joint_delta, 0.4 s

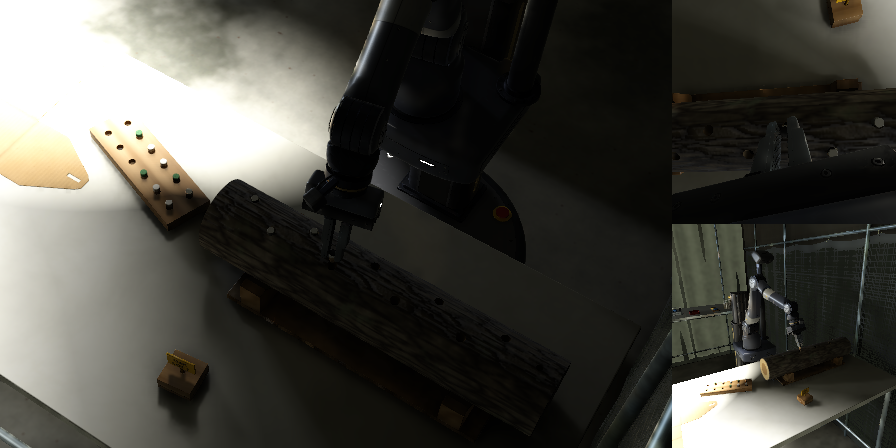R joints -13 27 79 0 54 0, 576 122 193, 33 8 -94, 23 -97 0, 11. Torso joints 429. Base. Camera 1346 561 1519, -50 -28 -82, -55 84 5

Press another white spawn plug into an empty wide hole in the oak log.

R503501502501496497489 B500500500
